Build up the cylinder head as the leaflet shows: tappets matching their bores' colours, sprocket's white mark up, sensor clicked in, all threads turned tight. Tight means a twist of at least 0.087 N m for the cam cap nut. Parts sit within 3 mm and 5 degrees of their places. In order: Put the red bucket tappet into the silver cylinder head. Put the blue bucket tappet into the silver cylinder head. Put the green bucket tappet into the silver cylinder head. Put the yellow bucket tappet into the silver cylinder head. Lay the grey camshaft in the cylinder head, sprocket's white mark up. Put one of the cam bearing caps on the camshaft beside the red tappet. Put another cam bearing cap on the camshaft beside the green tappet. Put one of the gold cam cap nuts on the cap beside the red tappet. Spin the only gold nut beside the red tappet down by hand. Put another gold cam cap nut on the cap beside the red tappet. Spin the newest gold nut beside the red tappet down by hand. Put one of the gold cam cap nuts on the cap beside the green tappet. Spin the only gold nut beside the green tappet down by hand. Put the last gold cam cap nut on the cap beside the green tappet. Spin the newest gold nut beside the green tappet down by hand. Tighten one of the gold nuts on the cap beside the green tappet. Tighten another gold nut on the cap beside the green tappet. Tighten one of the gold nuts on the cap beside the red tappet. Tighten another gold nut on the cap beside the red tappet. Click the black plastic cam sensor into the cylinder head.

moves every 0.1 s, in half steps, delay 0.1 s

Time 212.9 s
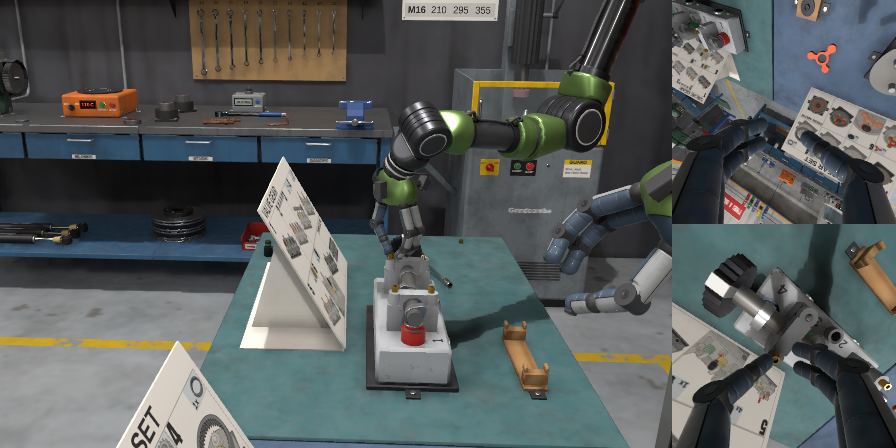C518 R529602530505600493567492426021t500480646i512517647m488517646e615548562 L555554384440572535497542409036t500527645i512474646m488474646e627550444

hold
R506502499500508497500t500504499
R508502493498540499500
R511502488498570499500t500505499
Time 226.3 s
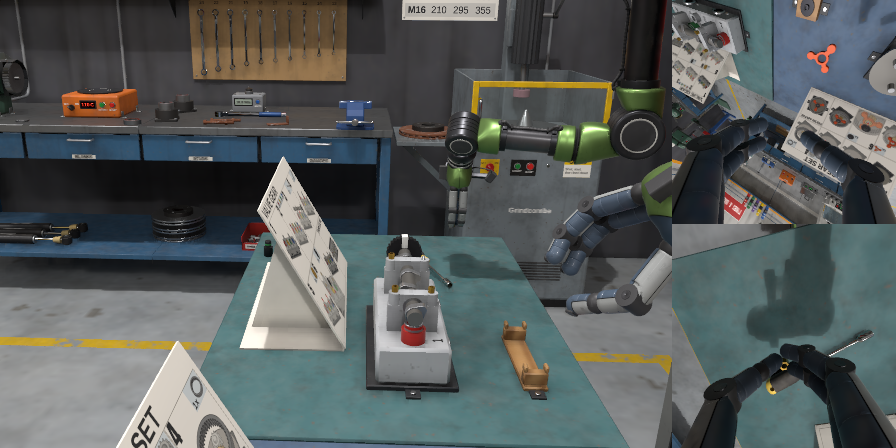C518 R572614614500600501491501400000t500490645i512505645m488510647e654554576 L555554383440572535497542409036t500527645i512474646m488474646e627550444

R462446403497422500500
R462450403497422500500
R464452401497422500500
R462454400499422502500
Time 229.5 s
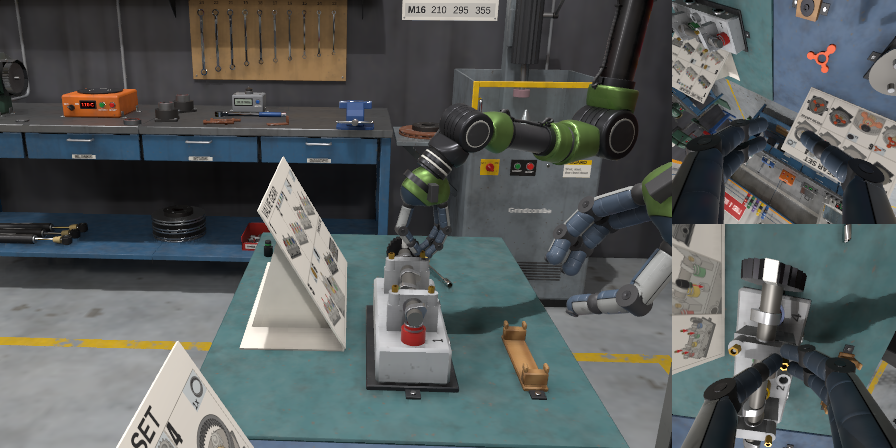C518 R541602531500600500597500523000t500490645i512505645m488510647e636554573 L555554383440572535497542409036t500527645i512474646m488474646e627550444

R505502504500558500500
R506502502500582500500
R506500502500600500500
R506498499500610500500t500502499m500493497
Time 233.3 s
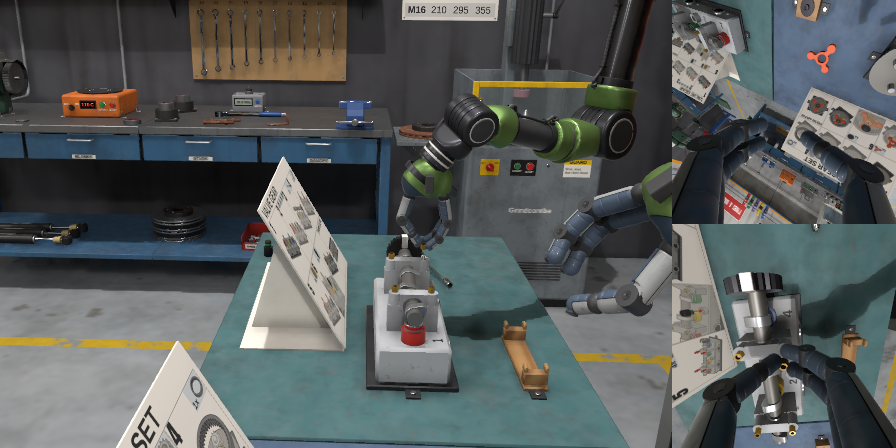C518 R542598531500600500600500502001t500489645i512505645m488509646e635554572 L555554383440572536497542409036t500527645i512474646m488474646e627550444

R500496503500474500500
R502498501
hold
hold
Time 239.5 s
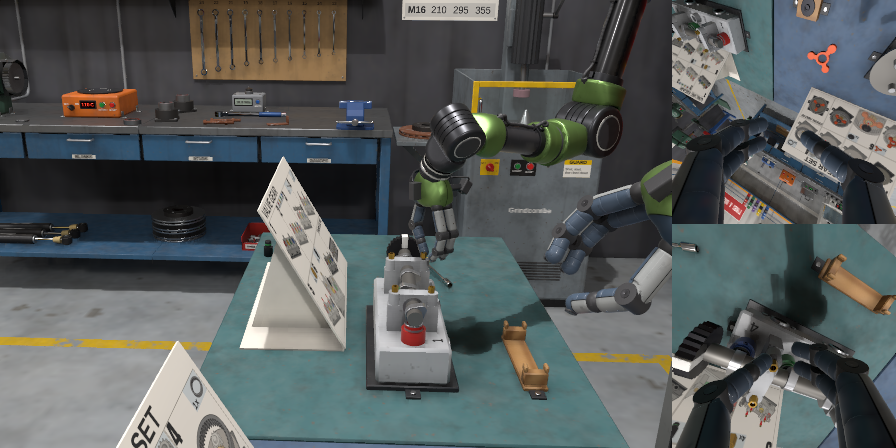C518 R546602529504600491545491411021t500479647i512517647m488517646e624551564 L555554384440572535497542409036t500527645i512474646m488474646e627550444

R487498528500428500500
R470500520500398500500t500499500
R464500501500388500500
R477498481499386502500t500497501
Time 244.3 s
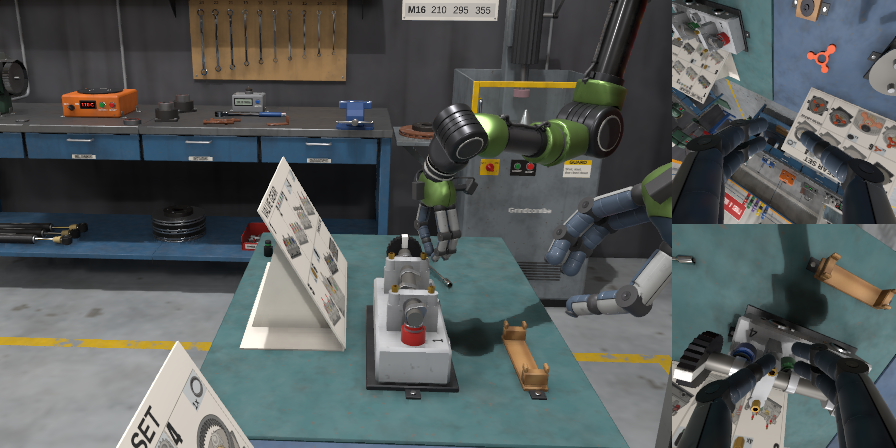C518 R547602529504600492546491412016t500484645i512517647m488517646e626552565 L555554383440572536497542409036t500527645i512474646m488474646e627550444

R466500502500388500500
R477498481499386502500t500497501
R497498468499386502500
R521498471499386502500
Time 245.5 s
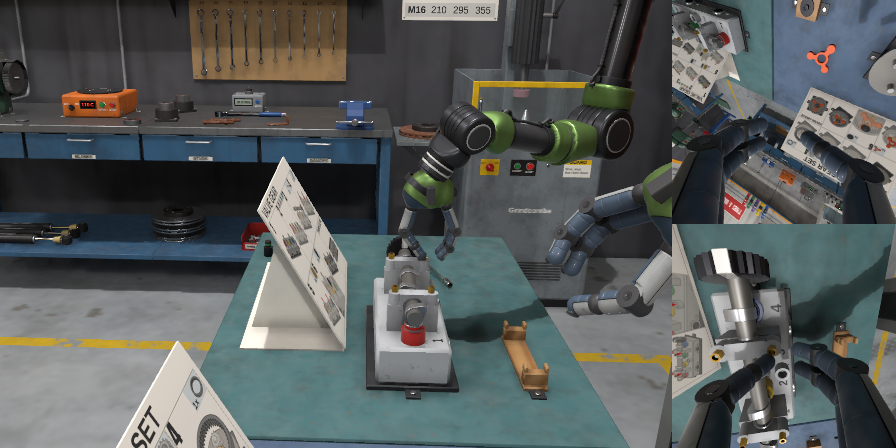C518 R544602528509600498599491489018t500482646i512517647m488517646e632553570 L555554383440572535497542409036t500527645i512474646m488474646e627550444

R510498510502618501500
R514500501503618500500t500503499
R517498490503612500500
R520498493501580498500t500505498
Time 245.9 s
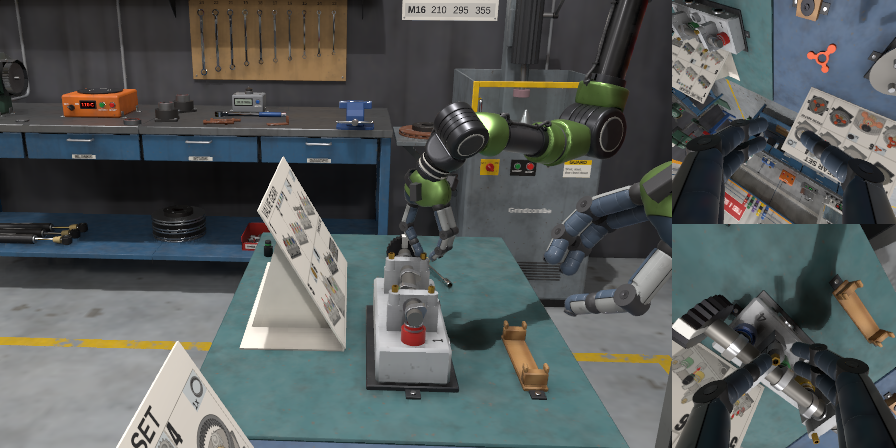C518 R544602530506600493569491428022t500478647i512517647m488517646e627552566 L555554384440572535497542409036t500527645i512474646m488474646e627550444

R522498504501536498500t500507498
R505498516500474500500t500507498
R485498527500426500500
R469500519500398500500t500499500
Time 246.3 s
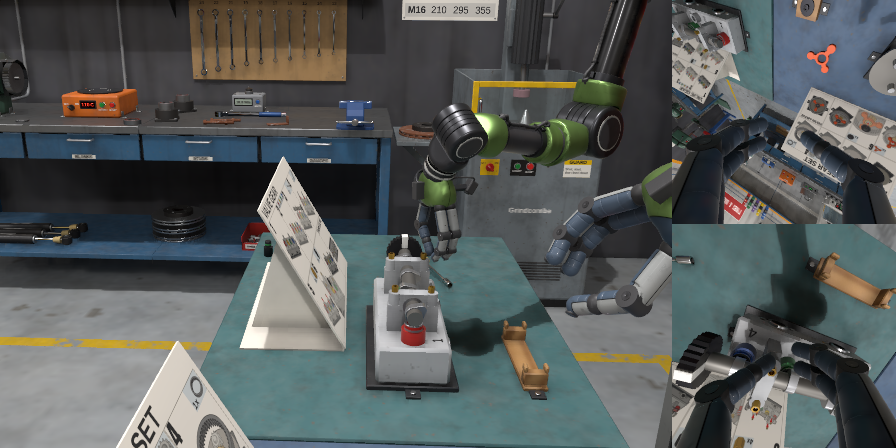C518 R547602529504600492546491412017t500483645i512517647m488517646e626552565 L555554383440572536497542409036t500527645i512474646m488474646e627550444

R465500504502388501500t500498501
R477500481500386503500
R497498468500384503500
R523498469499384502500t500499500
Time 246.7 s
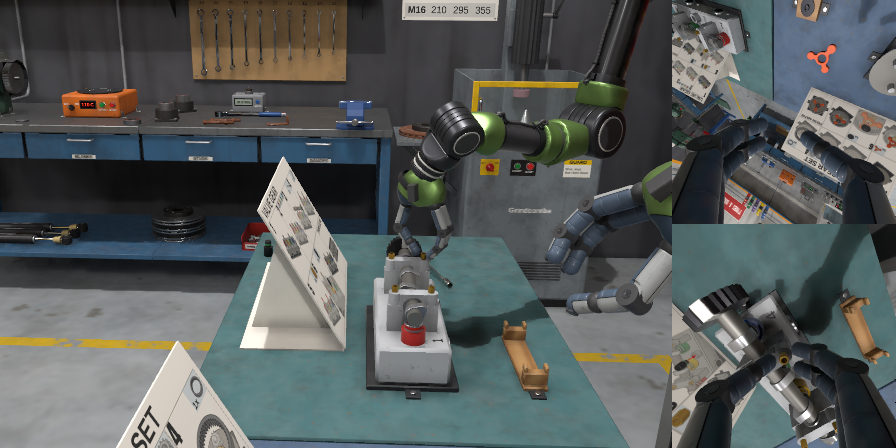C518 R542602531509600496590491457017t500483645i512517647m488517646e627552568 L555554384440572535497542409036t500527645i512474646m488474646e627550444

R539498481499392502500
R535498493499424502500
hold
hold
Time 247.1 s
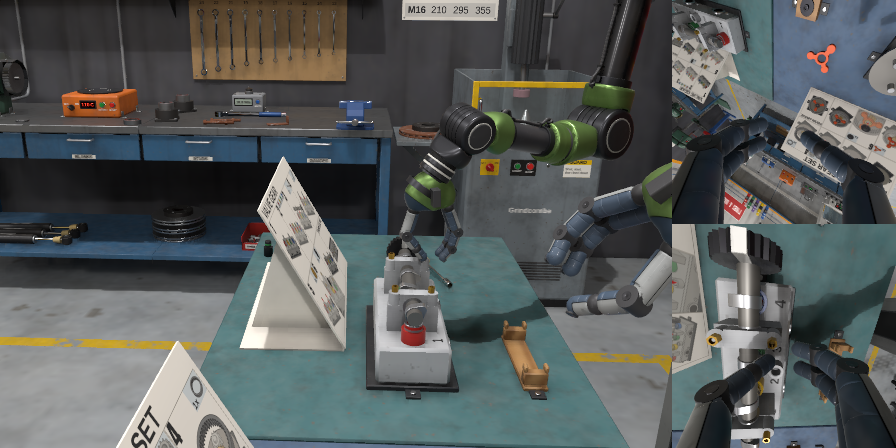C518 R546602526509600502598491519018t500482645i512517647m488517646e633554571 L555554383440572536497542409036t500527645i512474646m488474646e627550444

hold
hold
R500498513
R501498523500506500500
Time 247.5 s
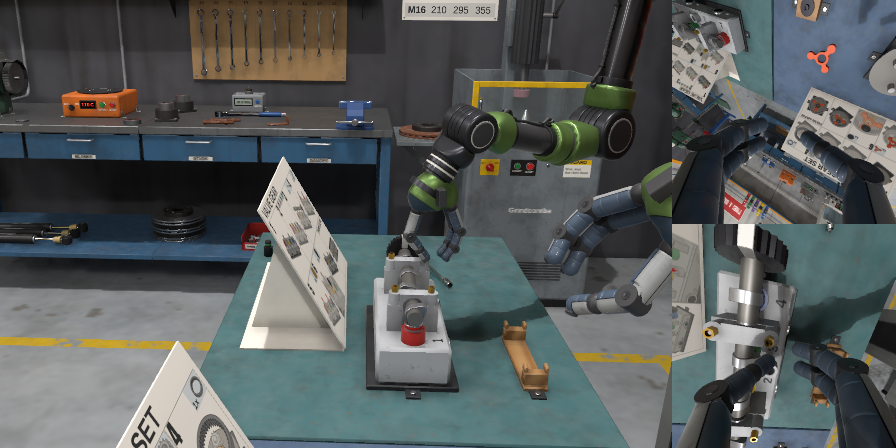C518 R546602526508600502597491524018t500482645i512517647m488517646e634554571 L555554383440572535497542409036t500527645i512474646m488474646e627550444

R495498521500538500500
R489500512498576499500
R485500507500604500500
R490500510500614500500
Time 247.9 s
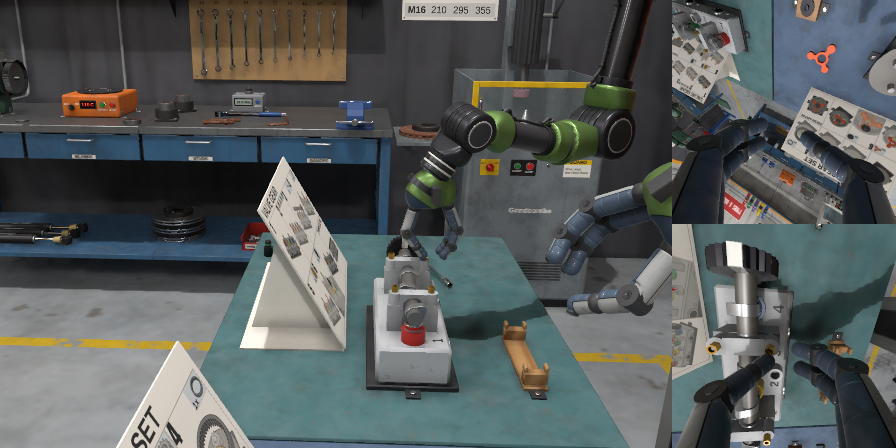C518 R545602528509600500599491505019t500481645i512517647m488517646e633554571 L555554383440572535497542409036t500527645i512474646m488474646e627550444

R499502512502616501500t500501500
R508502509503616500500
R516500499503618500500
R517500490501610498500t500504500
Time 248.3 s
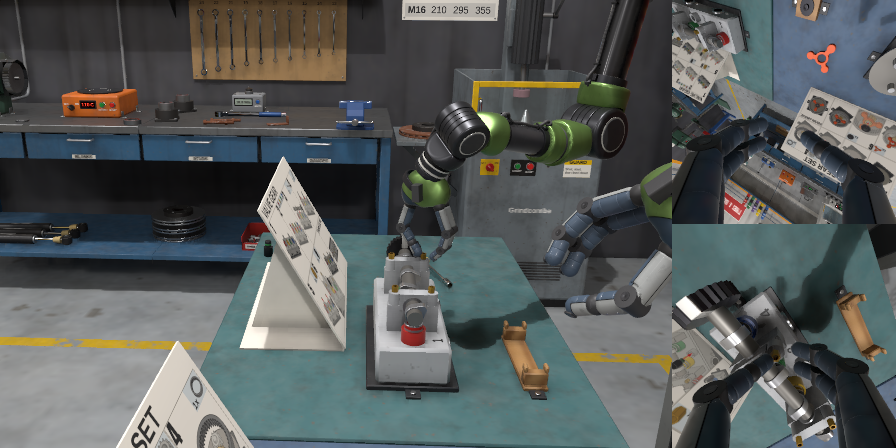C518 R544602529507600494580491441021t500479646i512517647m488517646e628552567 L555554383440572535497542409036t500527645i512474646m488474646e627550444

R522498494501578498500t500505499
R522500504501534498500t500507499
R508500516500474500500t500508498
R487500525500426500500
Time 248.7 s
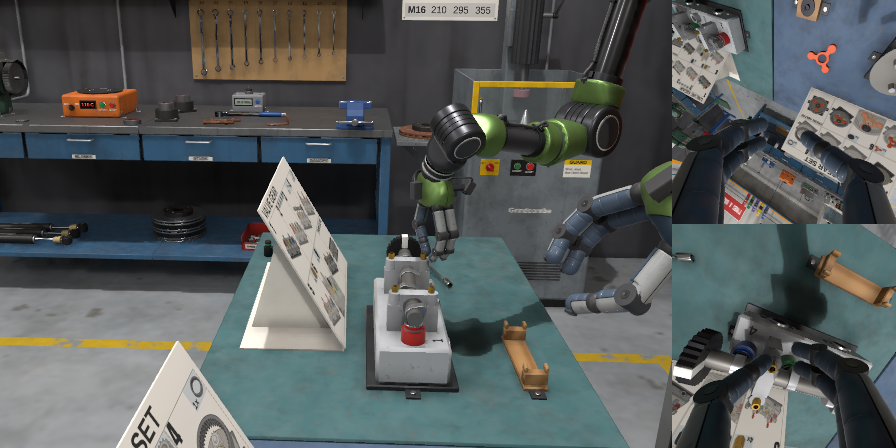C518 R546602529504600492542491410020t500480646i512517647m488517646e625551564 L555554383440572536497542409036t500527645i512474646m488474646e627550444

R470500520500398500500t500500499
R463498503500388500500t500498500
R477498481499386502500
R497498468499384502500t500498500
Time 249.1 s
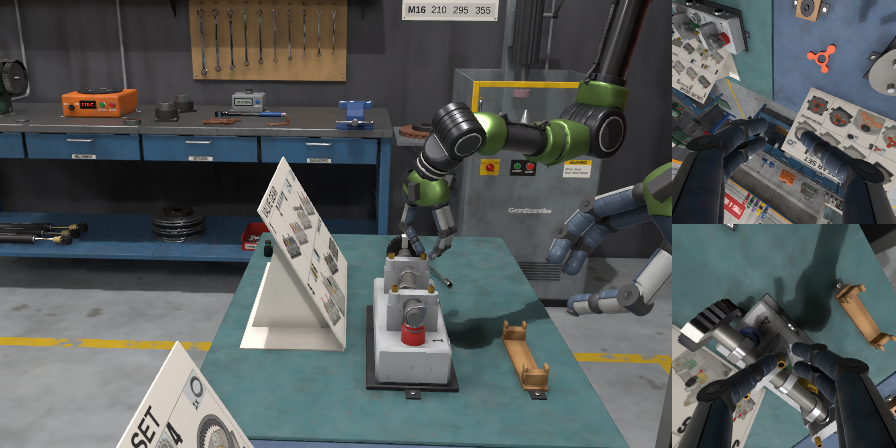C518 R543602531508600495581490442016t500484645i512517647m488517646e627552567 L555554383440572535497542409036t500527645i512474646m488474646e627550444

R524498471499384502500
R539498481499392502500t500499500
R534498505498424503500
R517498520499468502500
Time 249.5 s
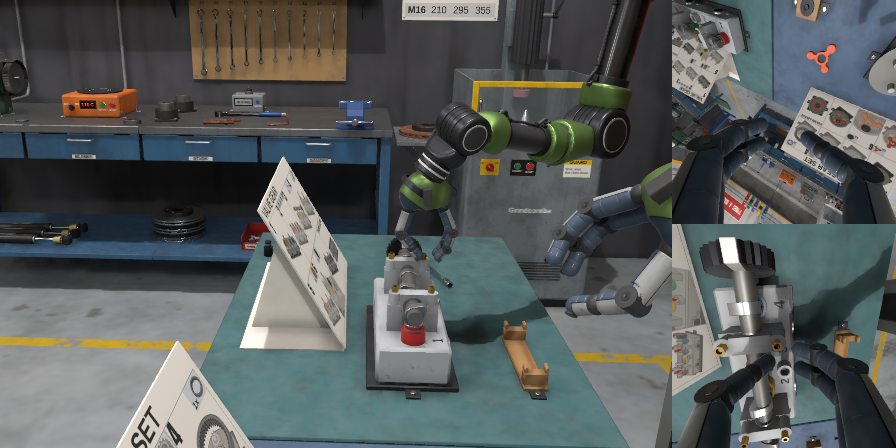C518 R544602526510600501599490507018t500482645i512517647m488517646e631553570 L555554383440572536497542409036t500527645i512474646m488474646e627550444

R497500520500526500500
R486500509500574500500
R486500505500604500500
R491500508500614500500t500500501
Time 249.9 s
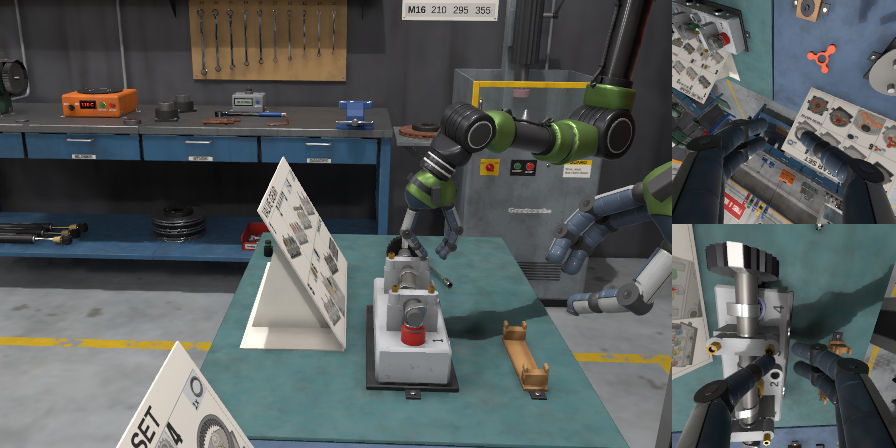C518 R545602528509600500599491506018t500482645i512517647m488517646e633553571 L555554383440572535497542409036t500527645i512474646m488474646e627550444

R502500511500616500500
R508502509501618498500t500500501
R514502501503618500500
R518502493503612500500
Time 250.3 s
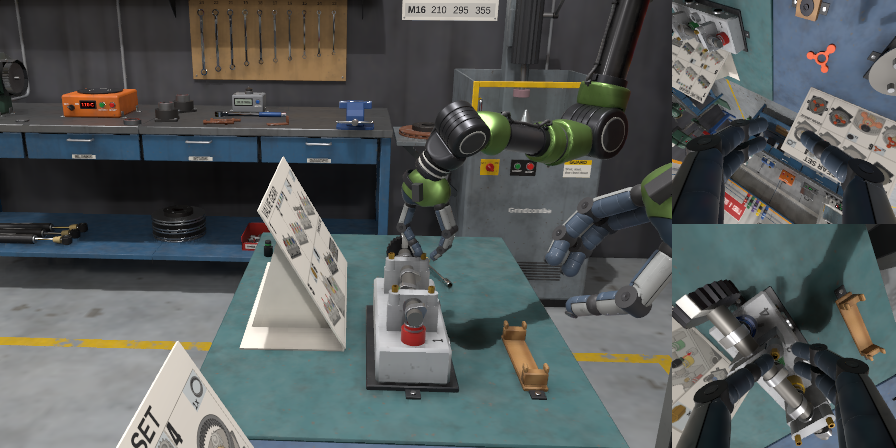C518 R544602529507600494580491441021t500479646i512517647m488517646e628552567 L555554383440572535497542409036t500527645i512474646m488474646e627550444

R522500494503578500500t500505499
R525500503501534498500t500507498
R508500516500474497500t500507498
R487500525498426499500t500505498
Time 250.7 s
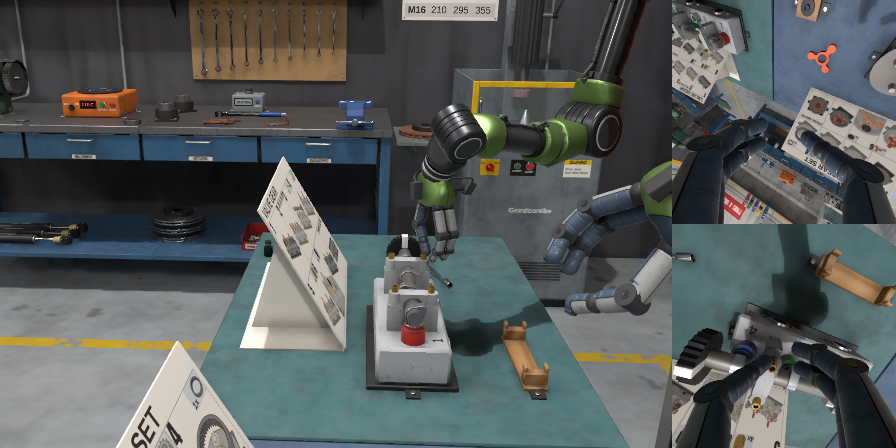C518 R546602529503600492542492410020t500480646i512517647m488517646e625551564 L555554383440572536497542409036t500527645i512474646m488474646e627550444

R469500519500398500500t500501500
R465498504499388502500t500499500
R477498481500386503500t500498500
R495498469500384503500t500498500
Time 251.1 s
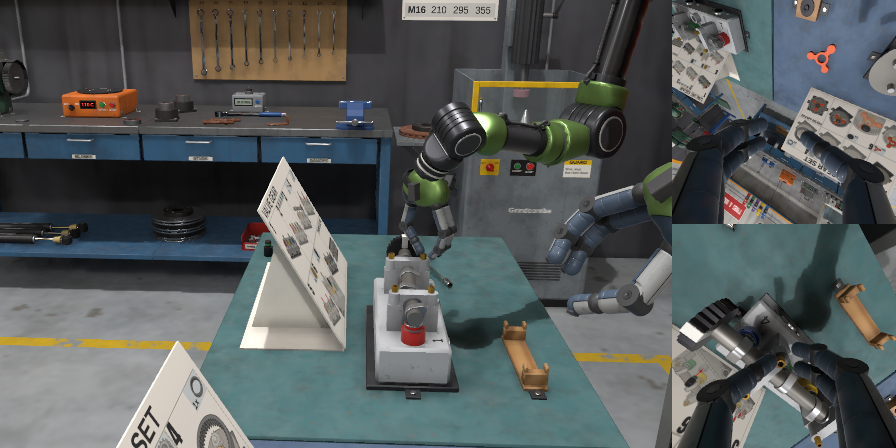C518 R543602531508600494581490442016t500484645i512517647m488517646e627552567 L555554383440572535497542409036t500527645i512474646m488474646e627550444

R523498469500384503500
R537498483499392502500
R534498505499424502500
R517498520497468500500
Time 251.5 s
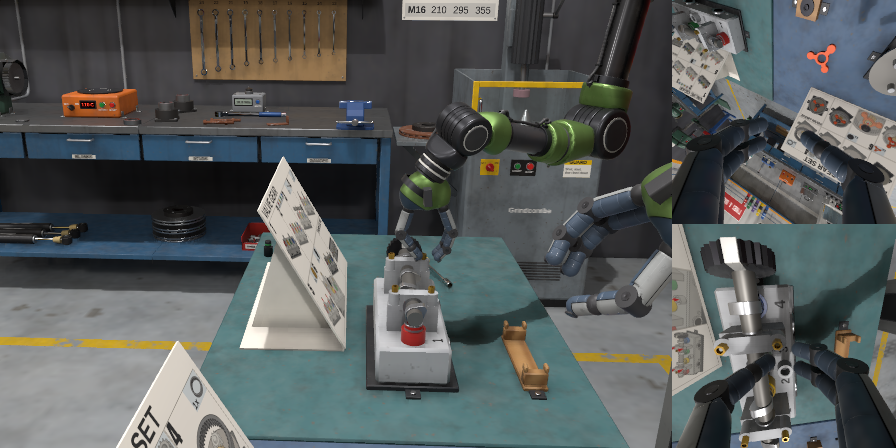C518 R544602526509600501599491507018t500482645i512517647m488517646e632553570 L555554383440572536497542409036t500527645i512474646m488474646e627550444

R499500519498526499500
R487500510498574499500
R486500505500604500500
R491500508502614501500
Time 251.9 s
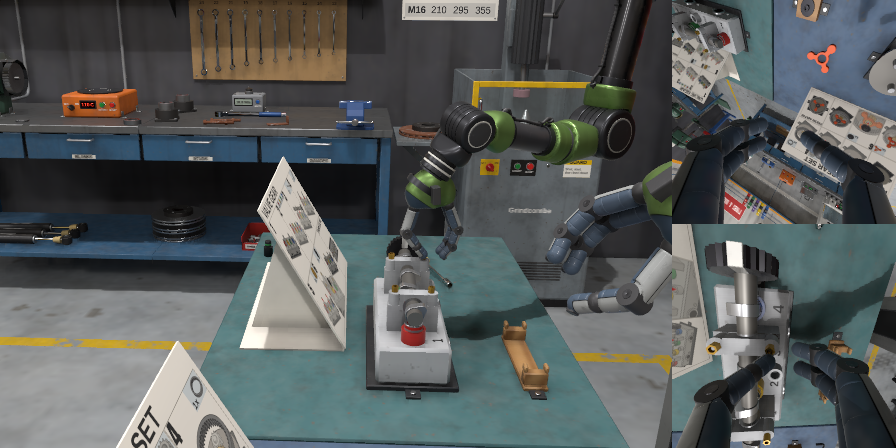C518 R545602528509600500599491505018t500482645i512517647m488517646e633553571 L555554383440572535497542409036t500527645i512474646m488474646e627550444

R500502510502616501500
R507502510503610500500t500500501
R511502508501580498500
R511502506501542498500
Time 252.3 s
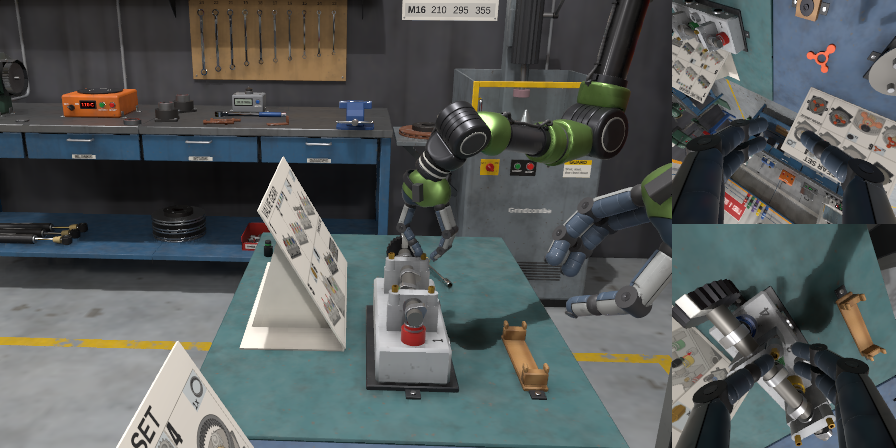C518 R544602529506600494581491442020t500480646i512517647m488517646e628552567 L555554383440572535497542409036t500527645i512474646m488474646e627550444

Rt500504500
Rt500504499
Rt500505499
Rt500505498
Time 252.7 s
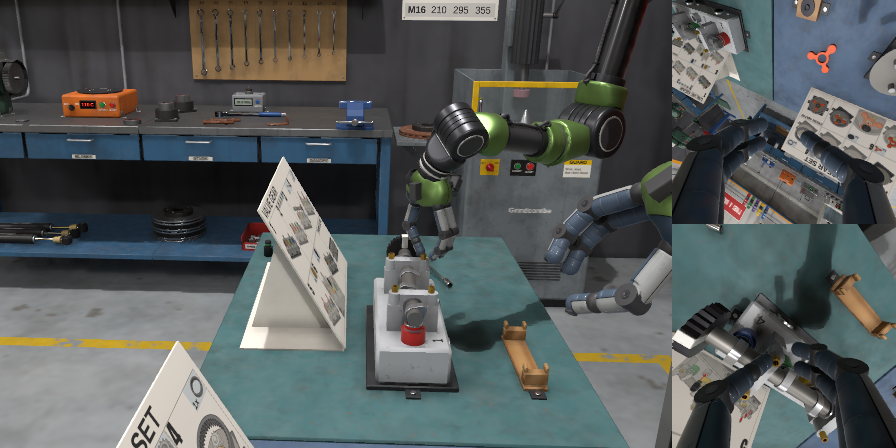C518 R544602530506600493569491428021t500479647i512517647m488517646e627552566 L555554384440572535497542409036t500527645i512474646m488474646e627550444

R505500496500512500500t500506498
R507500490500546500500
R512500487500570500500t500506498
R520498493500560500500t500507498
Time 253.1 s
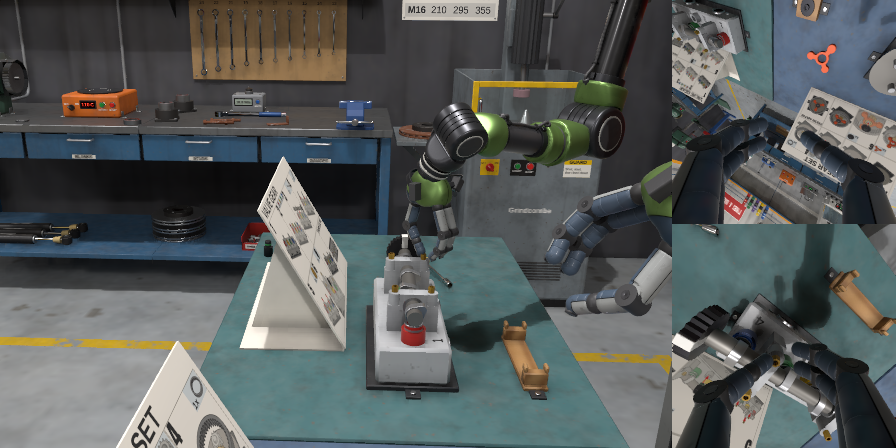C518 R544602530505600493563492422021t500479646i512517647m488517646e626552566 L555554384440572535497542409036t500527645i512474646m488474646e627550444

R522500504498520499500t500509497
R504498518498464499500
R482500524498420499500t500504499
R468500516500394500500t500498501
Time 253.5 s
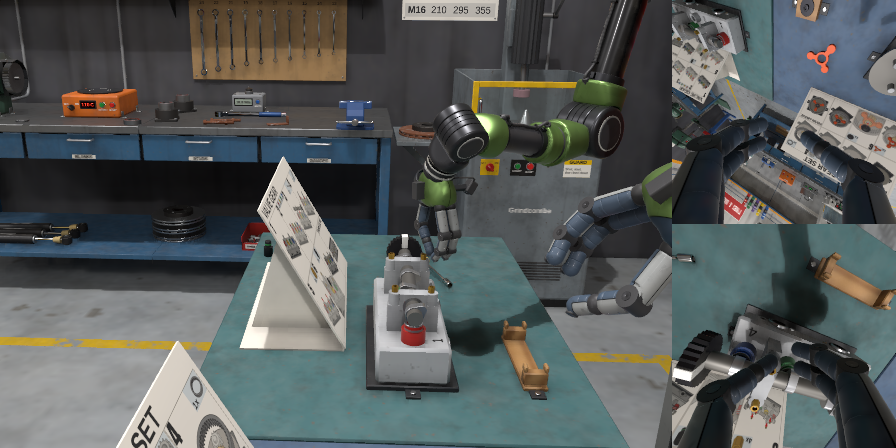C518 R547602529504600492548491413014t500486644i512517647m488517646e626552565 L555554383440572536497542409036t500527645i512474646m488474646e627550444

R467500498500386500500t500495502
R479498477500384503500t500494502
R499498467500384503500t500496501
R526498472499386502500t500499500
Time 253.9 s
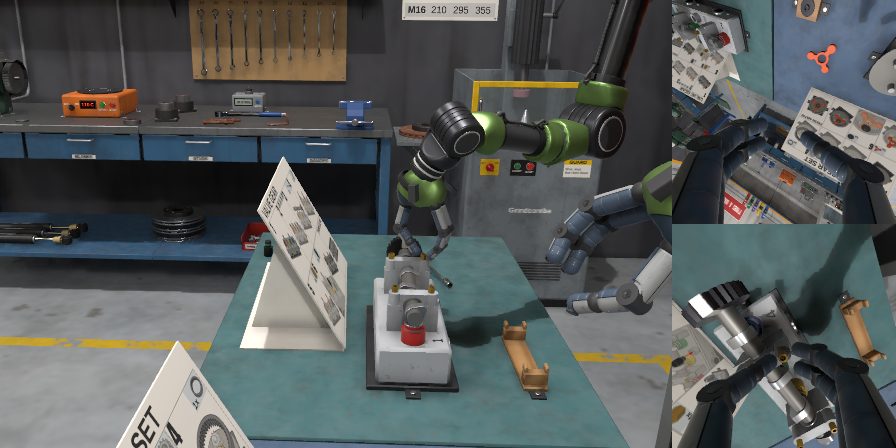C518 R542602530509600496591490460017t500483645i512517647m488517646e627552568 L555554384440572535497542409036t500527645i512474646m488474646e627550444

R540498487499398502500
R531498508499432502500
R513498522499478502500
R494500518498536499500
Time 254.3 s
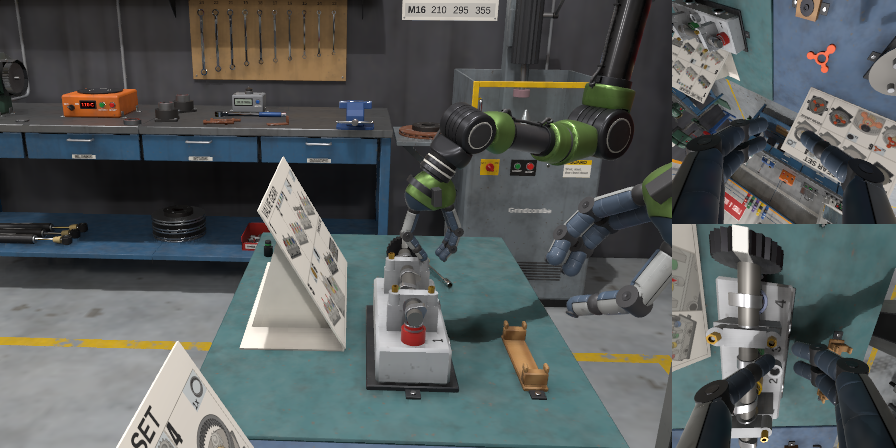C518 R546602527509600502598491520018t500482645i512517647m488517646e633554571 L555554383440572536497542409036t500527645i512474646m488474646e627550444

R486500509498582499500
R486500505500606500500
R494502508502616501500
R503500510502616501500
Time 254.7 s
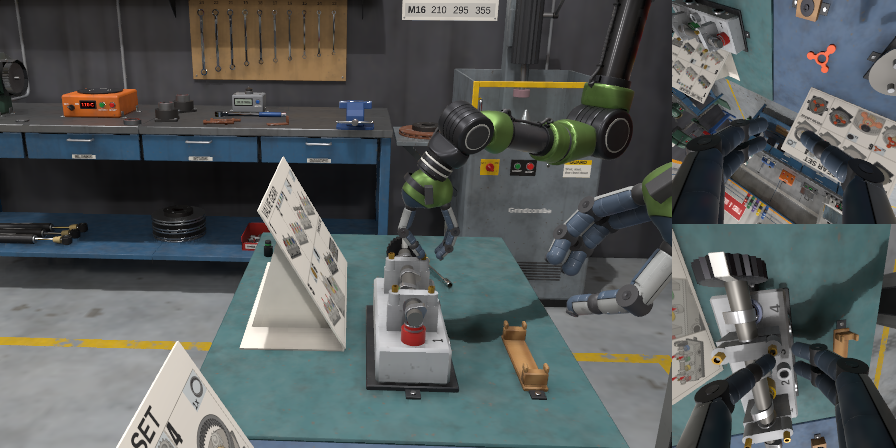C518 R544602528509600498598491485018t500482645i512517647m488517646e631553570 L555554383440572535497542409036t500527645i512474646m488474646e627550444

R510502507500616500500
R514502498501616498500
R519502491501604498500t500502500
R525502496502570497500
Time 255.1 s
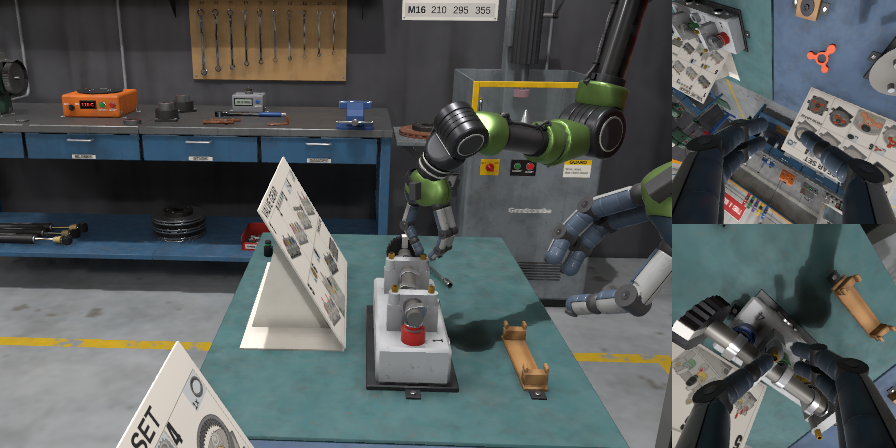C518 R544602529505600492566491425021t500479646i512517647m488517646e626552566 L555554383440572535497542409036t500527645i512474646m488474646e627550444

R524504505501520498500t500505500
R504502518500462497500t500505499
R482500524498418499500
R468498516500394500500t500500499
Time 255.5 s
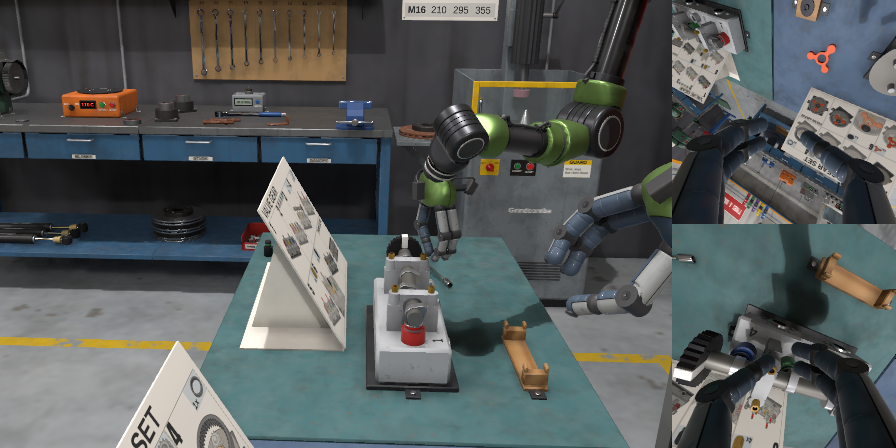C518 R547602529504600492548492413018t500482646i512517647m488517646e626552565 L555554383440572536497542409036t500527645i512474646m488474646e627550444

R466498499500386500500t500499500
R479498477499384502500
R501498468499386502500
R526498472499386502500
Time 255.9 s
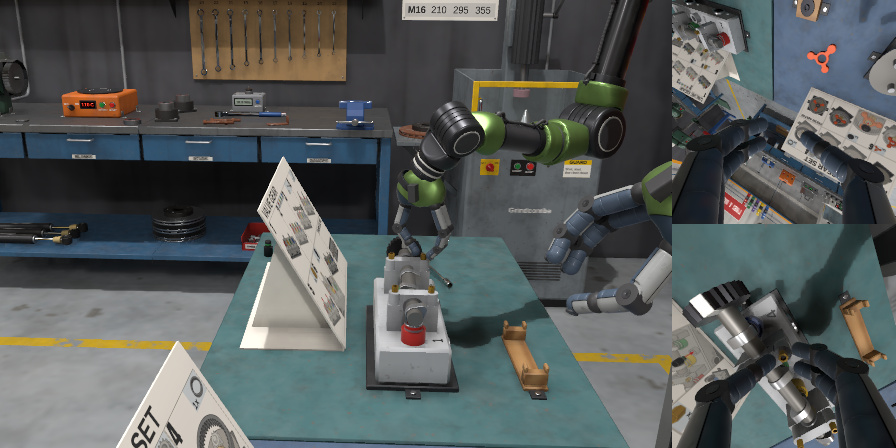C518 R541602530509600497591490460018t500483645i512517647m488517646e627552568 L555554384440572535497542409036t500527645i512474646m488474646e627550444

R540498482499396502500
R532498494498430503500
hold
hold
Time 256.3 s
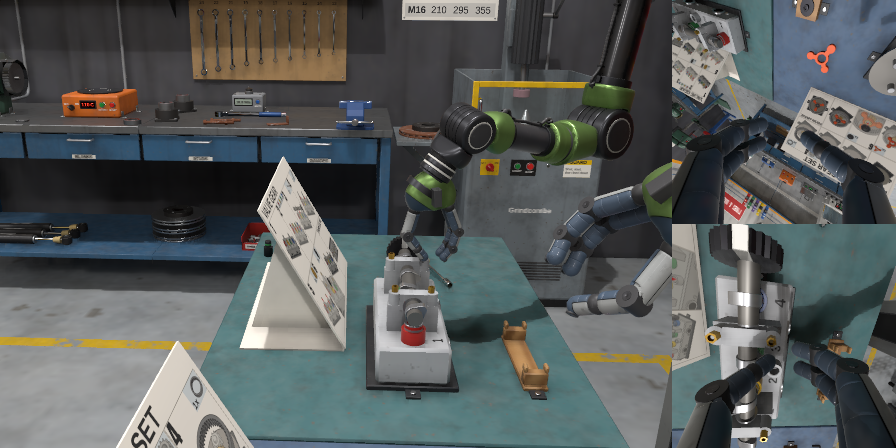C518 R546602526509600502598491520018t500482645i512517647m488517646e633554571 L555554383440572536497542409036t500527645i512474646m488474646e627550444

hold
hold
R502482501t500494500i500506500m500506500
R503464502
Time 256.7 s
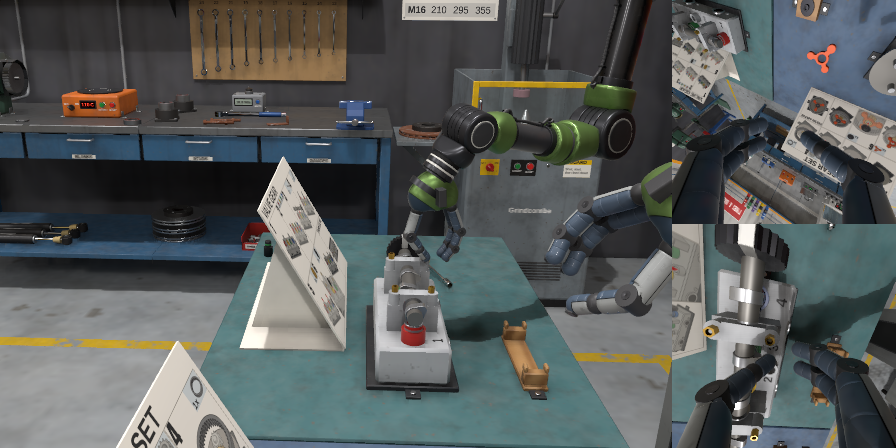C518 R546602526508600502597492524018t500482645i512517647m488517646e634554571 L555554383440572535497542409036t500527645i512474646m488474646e627550444

R503444502500500500500m500505500
R503438502
R502452501t500499500
hold
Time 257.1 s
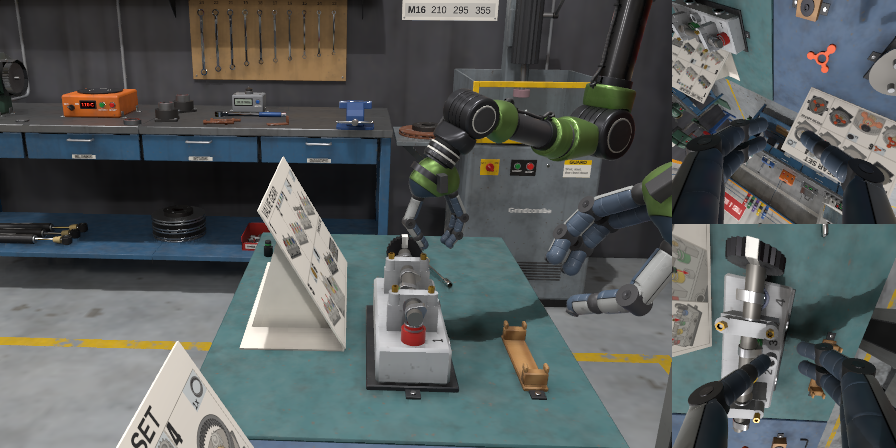C518 R546594526508600502597492524029t500477645i512522647m488523646e633554571 L555554383440572535497542409036t500527645i512474646m488474646e627550444

hold
R503498502
hold
Rt500499500i500501500
Rt500492502i500508502m500507502
Rt500476505i500523504m500524505
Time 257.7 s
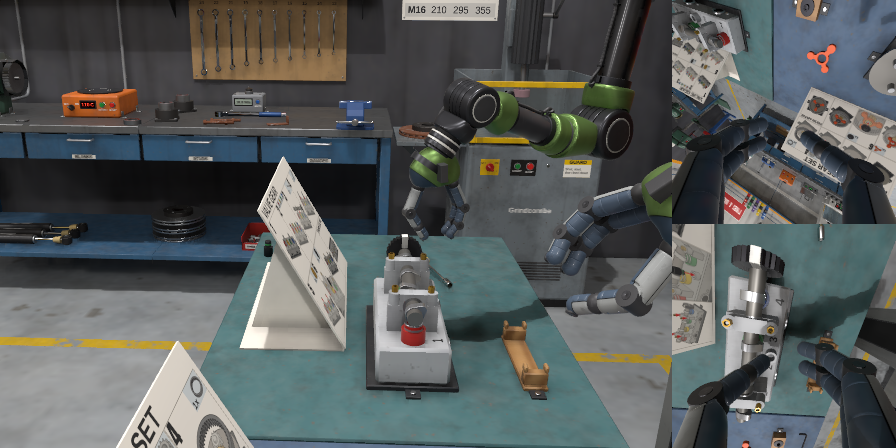C518 R546591526508600502597491524030t500476645i512523647m488523646e632553571 L555554383440572535497542409036t500527645i512474646m488474646e627550444

Rt500463503i500540502m500536503
Rt500458498i500542498m500543498
Rt500470496i500528497m500531496
Rt500482496i500517496m500519496
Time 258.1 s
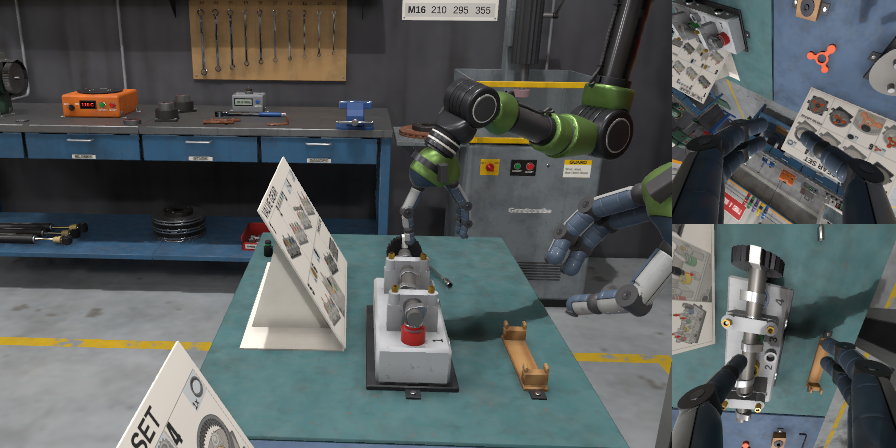C518 R546591526508600502597491524097t500442650i512557651m488555651e632553571 L555554383440572535497542409036t500527645i512474646m488474646e627550444

Rt500493498
hold
Rt500504499i500497499m500497499
R500502503t500512500i500489500m500488500
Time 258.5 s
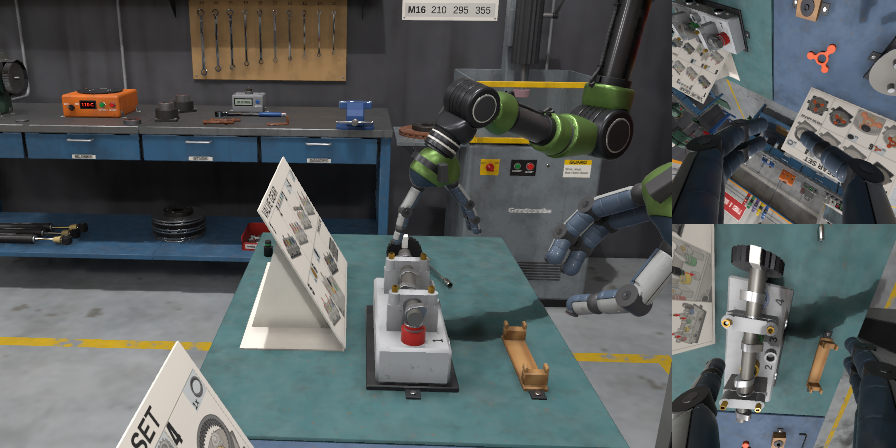C518 R546591526508600502597491524126t500425646i512573647m488574647e632553571 L555554383440572535497542409036t500527645i512474646m488474646e627550444

R498504506i500489500
R497506508499500502500t500511500i500489500m500489500
R497506508t500511499i500490499m500490499
R500506507499500504500t500511500i500489500m500490500
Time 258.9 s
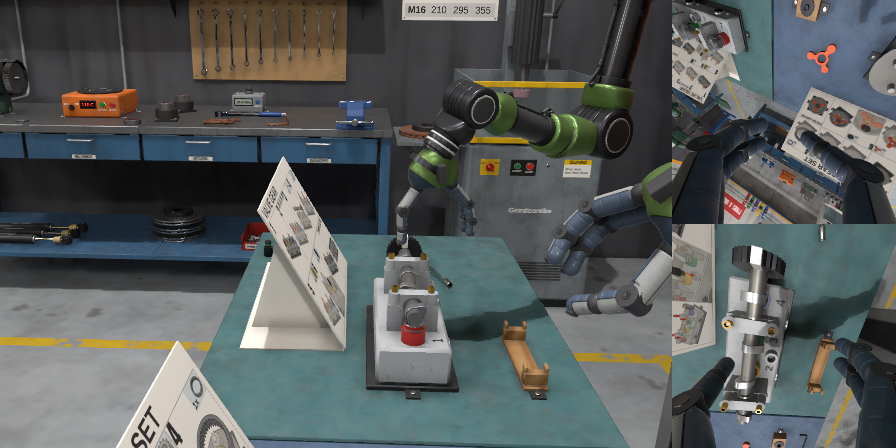C518 R546592526508600502597492524108t500437646i512562647m488562647e632553571 L555554383440572535497542409036t500527645i512474646m488474646e627550444

R497504508t500511500i500489500m500489500
R497504508t500512498i500488499m500488499
R497504508t500512495i500489495m500489496
R498506506499500502500t500512490i500488491m500488491
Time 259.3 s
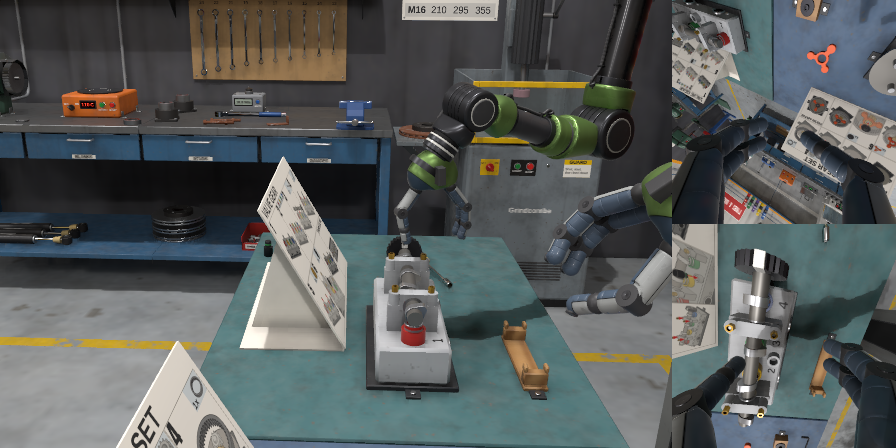C518 R545593527507600501597493524081t500450645i512549647m488549647e633554571 L555554383440572535497542409036t500527645i512474646m488474646e627550444

R498506506499500504500t500513486i500487485m500487485
R497506508t500512488i500488488m500488487
R497504508t500511493i500490492m500490492
R497504508499500502500t500510497i500490497m500490497
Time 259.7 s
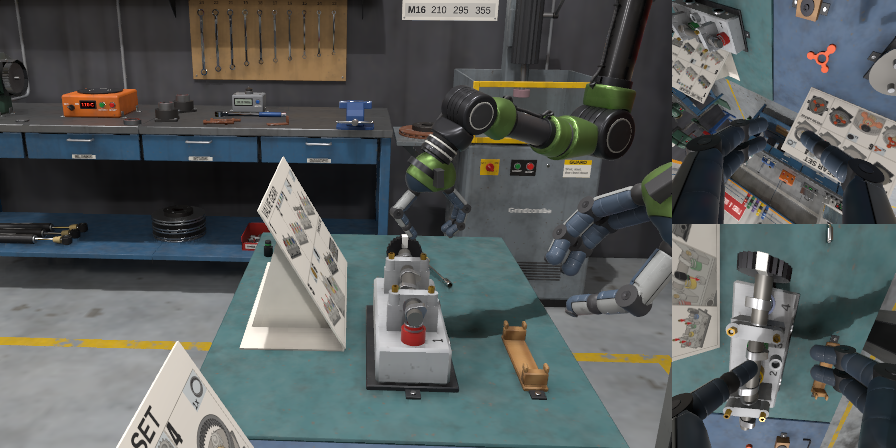C518 R544594528505600501597495524048t500467632i512532633m488532633e634554572 L555554383440572535497542409036t500527645i512474646m488474646e627550444

R498506506t500511499i500488499m500488499
R498506506498500503500t500502499i500499499m500499499
R500506507t500504498i500498499m500498499
R500506507500500503500t500505500i500495500m500495500
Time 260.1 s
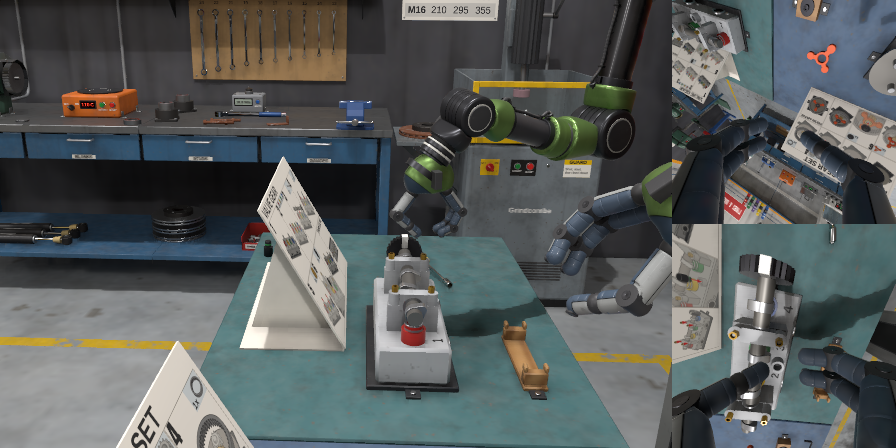C518 R543595529504600501597496524026t500478629i512521630m488521630e634554572 L555554383440572535497542409036t500527645i512474646m488474646e627550444

R500506507500500503500t500503500i500497500m500497500
R498506506t500502500i500497500m500497500
R499506504t500499500i500500501
R499506504t500502500i500499500m500499500
